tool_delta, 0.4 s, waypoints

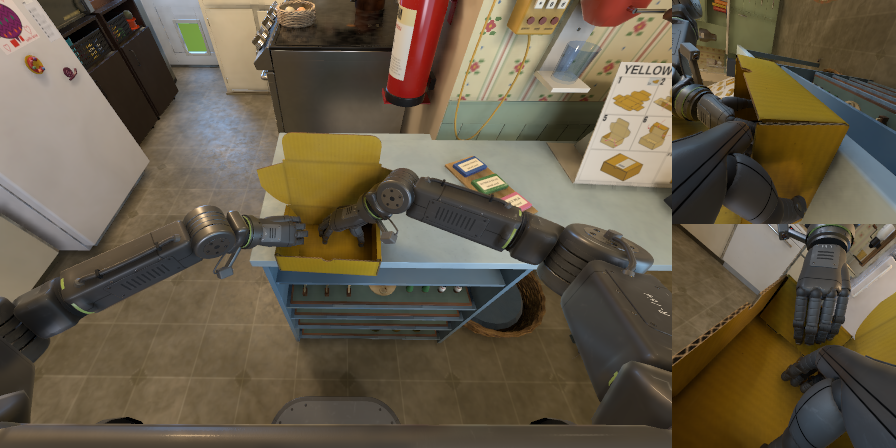R 16 530 350, -1 100 1, -99 -1 15, 74, tips 12 -4 104, 17 81 106, 4 83 104, -10 83 103, -23 83 88. L -112 514 353, 2 80 60, -100 0 4, 32, tips 13 -21 104, 18 -67 105, 3 -64 105, -10 -62 102, -23 -63 92. Base. Head 0 52. Camera 1344, 0 80 60, 100 0 0

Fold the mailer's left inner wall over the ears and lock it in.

R500498510501500499499t501501500i500502500m499500501r500500500l500500500 L500504510504495499486t501492498i499509499m500505499r500505500l500505500 B500500501
